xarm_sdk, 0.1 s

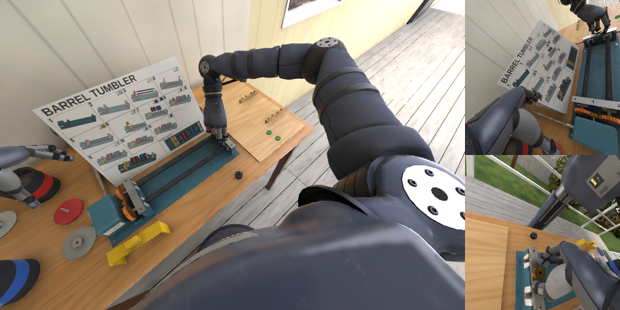R 476 -154 921, 0 1 -100, -95 30 1, 34, tips 15 22 124, 24 71 126, 7 71 125, -10 40 66, -22 40 59. L 430 302 1040, 0 0 -100, -87 50 0, 96, tips 15 12 123, 21 -106 124, 4 -106 125, -13 -107 122, -28 -104 102. Base. Camera 112 -28 1387, 47 -23 -85, -43 -90 0
right.set_servo_cartesian([475.9, -154.0, 921.3, 179.7, 0.6, -107.4])
right.set_gripper_position(301)
right.move_thumb(15.2, 22.1, 124.3)
right.move_index(24.2, 71.2, 125.5)
right.move_middle(6.6, 70.8, 124.9)
right.move_ring(-9.8, 39.9, 66.2)
right.move_little(-21.6, 39.6, 59.1)
left.set_servo_cartesian([429.8, 302.3, 1040.3, 179.9, -0.1, -120.1])
left.set_gripper_position(850)
left.move_thumb(15.1, 12.0, 123.1)
left.move_index(21.1, -105.7, 124.2)
left.move_middle(4.0, -106.2, 125.3)
left.move_ring(-12.5, -106.9, 121.6)
left.move_little(-28.1, -104.4, 102.2)
base.move(0.0, 0.0, 0.0)

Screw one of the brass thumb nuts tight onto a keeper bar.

right.set_servo_cartesian([476.1, -156.1, 920.7, 180.0, 0.2, -107.5])
right.set_gripper_position(300)
right.move_thumb(15.7, 22.4, 124.4)
right.move_index(23.4, 71.3, 125.6)
right.move_middle(6.6, 71.3, 124.9)
right.move_ring(-9.8, 39.8, 66.2)
right.move_little(-21.4, 39.6, 58.9)
left.set_servo_cartesian([429.6, 301.2, 1040.7, 179.9, -0.1, -120.1])
